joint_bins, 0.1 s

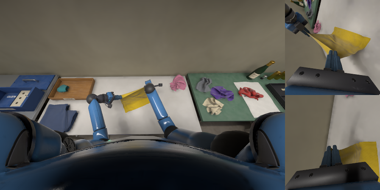R joints -23 10 92 -22 -61 -84, 629 -65 228, 72 -6 -69, -65 -37 -66, 6. L joints 22 -2 103 52 -91 13, 488 192 227, 40 -69 -60, -30 52 -80, 2. Torso joints 837. Base. Head 0 60. Camera 97 0 946, 50 0 -87, 0 -100 0

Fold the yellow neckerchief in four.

128 131 120 127 132 130 8 128 131 121 126 131 125 8 128 128 128 128 128 128
